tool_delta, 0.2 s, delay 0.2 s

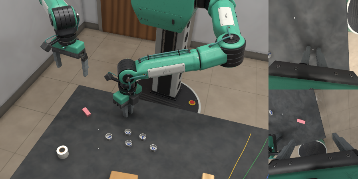R -226 643 838, 0 100 0, -90 0 43, 110. L -15 818 779, 1 100 0, 71 -1 70, 18. Camera 1630, 1 67 75, 100 -1 0

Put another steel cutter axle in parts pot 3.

R500500500 L500500506501500500500
